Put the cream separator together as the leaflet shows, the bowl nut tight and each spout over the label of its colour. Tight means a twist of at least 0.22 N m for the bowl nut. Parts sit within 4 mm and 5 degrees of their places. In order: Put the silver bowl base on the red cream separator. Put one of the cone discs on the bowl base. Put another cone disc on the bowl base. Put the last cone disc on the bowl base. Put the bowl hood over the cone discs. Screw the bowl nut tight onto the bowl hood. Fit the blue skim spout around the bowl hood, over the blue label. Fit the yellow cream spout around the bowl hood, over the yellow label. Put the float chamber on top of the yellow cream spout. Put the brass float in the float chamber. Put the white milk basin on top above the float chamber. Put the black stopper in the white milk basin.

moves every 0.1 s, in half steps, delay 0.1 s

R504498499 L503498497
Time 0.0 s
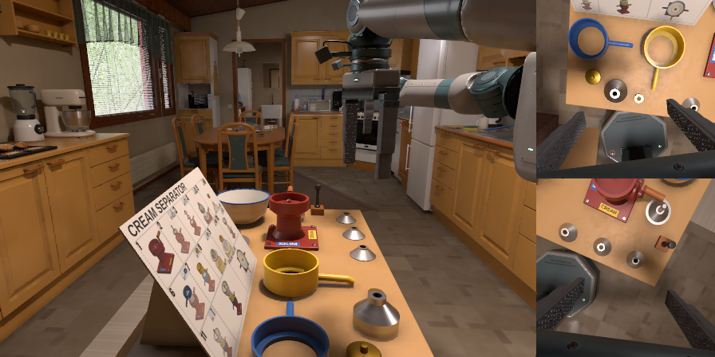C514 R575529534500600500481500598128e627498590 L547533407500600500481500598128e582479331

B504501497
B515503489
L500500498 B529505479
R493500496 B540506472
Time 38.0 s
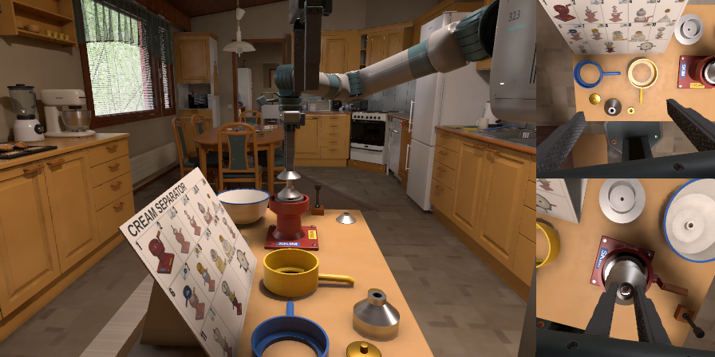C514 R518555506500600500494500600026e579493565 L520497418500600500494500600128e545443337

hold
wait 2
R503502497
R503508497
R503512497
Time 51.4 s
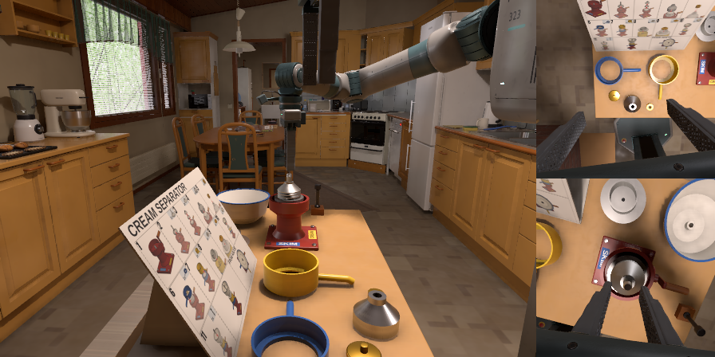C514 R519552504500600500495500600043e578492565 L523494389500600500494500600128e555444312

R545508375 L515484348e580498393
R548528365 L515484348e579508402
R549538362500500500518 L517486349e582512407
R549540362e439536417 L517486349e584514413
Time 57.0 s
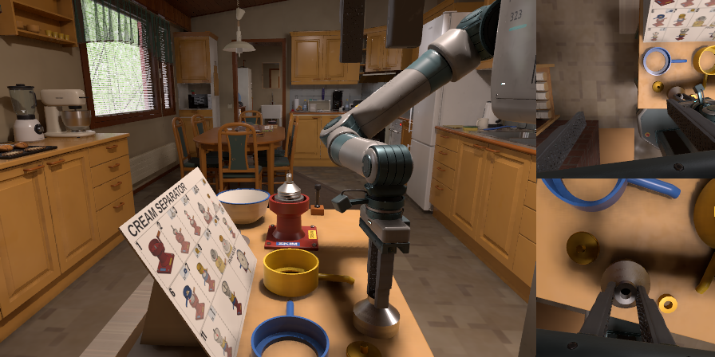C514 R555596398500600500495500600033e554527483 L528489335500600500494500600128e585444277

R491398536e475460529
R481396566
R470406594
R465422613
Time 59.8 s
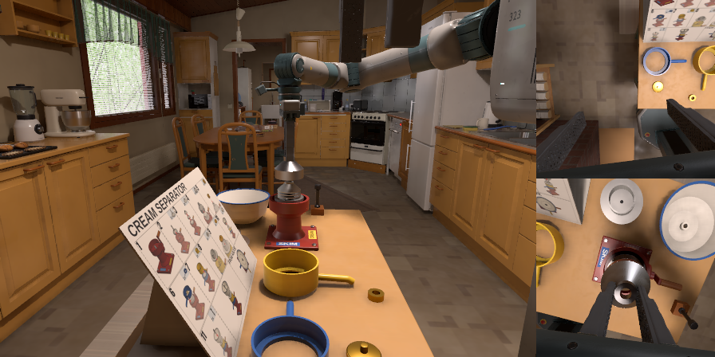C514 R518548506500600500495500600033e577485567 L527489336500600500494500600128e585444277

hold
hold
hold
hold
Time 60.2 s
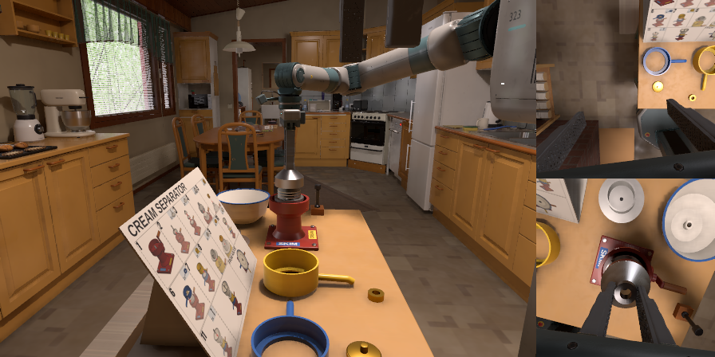C514 R518554506500600500495500600033e578487567 L528489336500600500494500600128e585444277

hold
hold
hold
R503496497
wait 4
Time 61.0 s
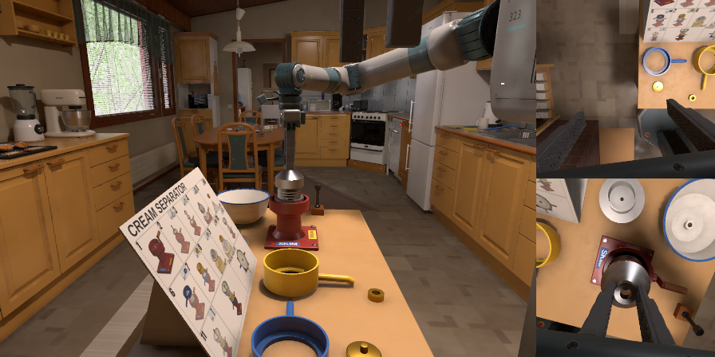C514 R518553506500600500495500600033e578487567 L528489336500600500494500600128e585444277

R502500499
R500504500
R501510502
R501512502
R503512501
R502512499
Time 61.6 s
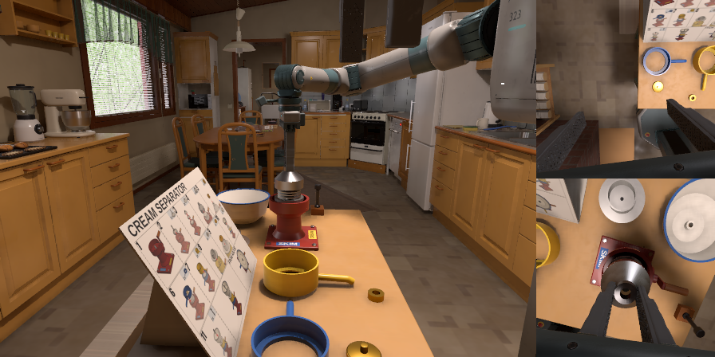C514 R518555506500600500495500600033e578487566 L528489336500600500494500600128e585444277

R502512499
R502512499
R504510500
R504510500
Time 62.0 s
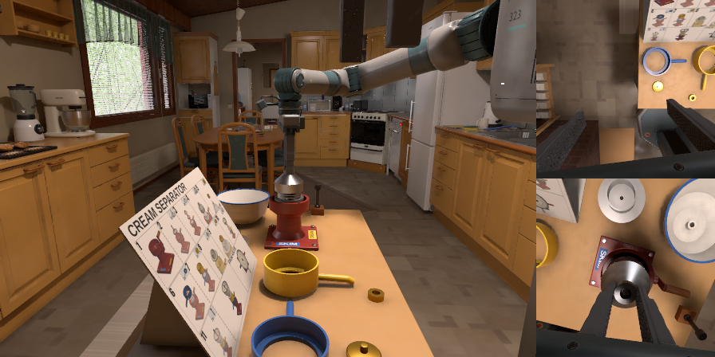C514 R518557506500600500495500600033e578488566 L528489336500600500494500600128e585444277

R502510499
R502512499
R502512499
R502512499
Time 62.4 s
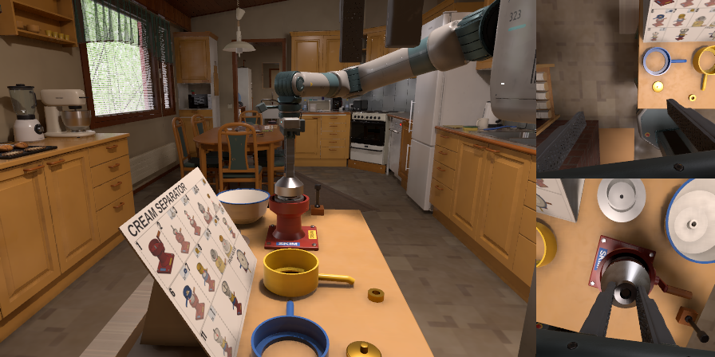C514 R518560506500600500495500600033e578490566 L528489336500600500494500600128e585444277

R502510499
R502510499
R502508499
hold
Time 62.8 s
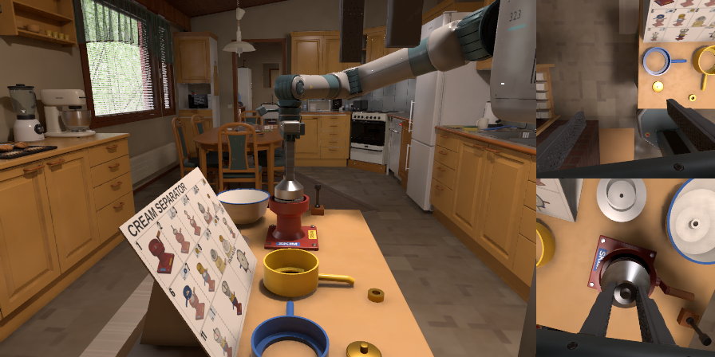C514 R518562506500600500495500600033e578490566 L528489336500600500494500600128e585444277

hold
hold
R503500501500500500517
hold
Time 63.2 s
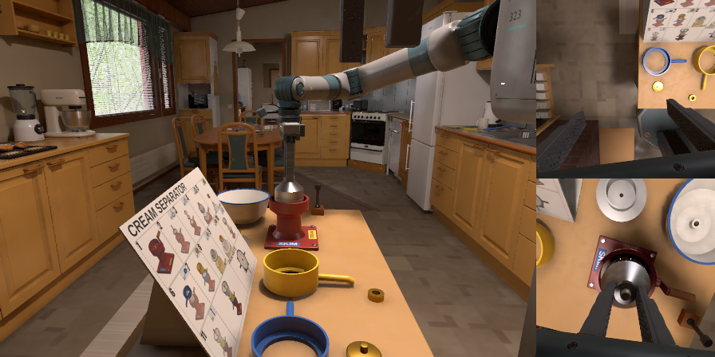C514 R518563506500600500495500600033e578491566 L528489336500600500494500600128e585444277

hold
hold
R502496499
R502480499
R504458499
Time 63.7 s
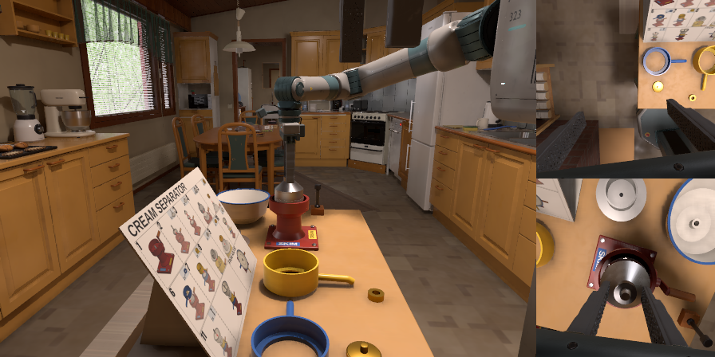C514 R518562506500600500495500600050e578490566 L528489336500600500494500600128e585444277

R504426494
R511408485
R526424453
R542458421
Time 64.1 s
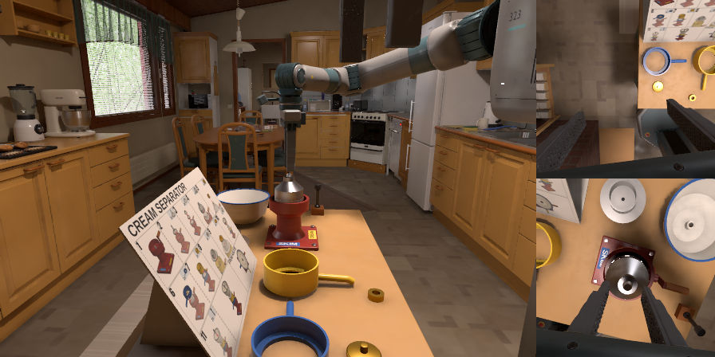C514 R519550503500600500495500600050e577486566 L528489336500600500494500600128e585444277

R556498396
R560524386
R563540382
R565544382498500501512
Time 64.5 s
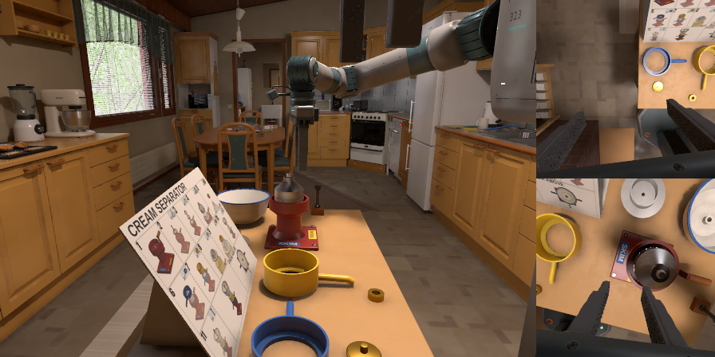C514 R527551489500600501495499600050e572489562 L528489336500600500494500600128e585444277

R565546382
R565546382
R564548380
R562548381
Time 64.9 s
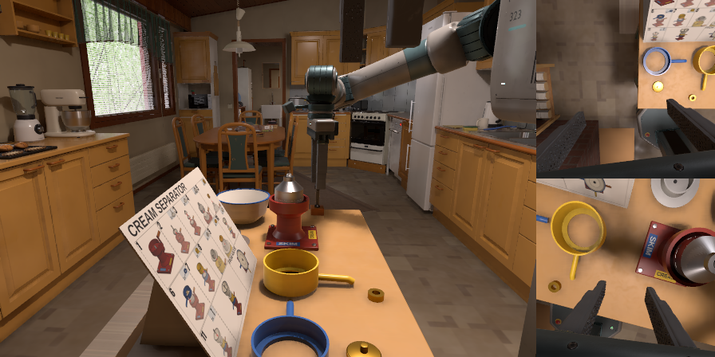C514 R538560467499600500495500600062e563500548 L528489336500600500494500600128e585444277

R562546381
R563546382
R563546382
R565548382
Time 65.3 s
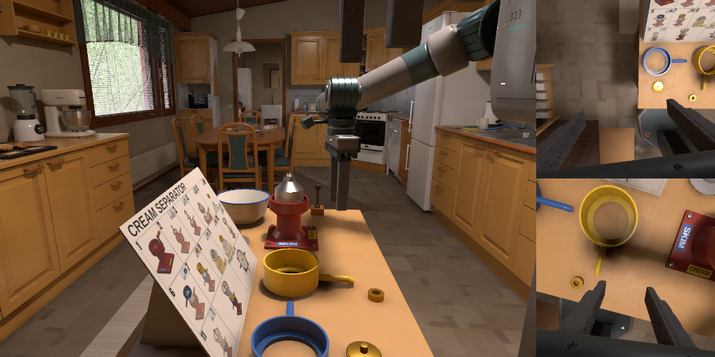C514 R547568448500600500495500600062e557510532 L528489335500600500494500600128e585444277

R562550385
R561554388
R553564401
R547576417
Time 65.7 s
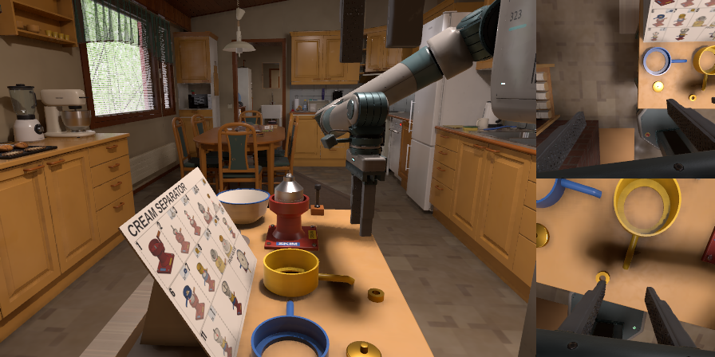C514 R556575432500600500495500600062e555517518 L528489335500600500494500600128e585444277

R536586438
R526592457
R518582474
R510568487
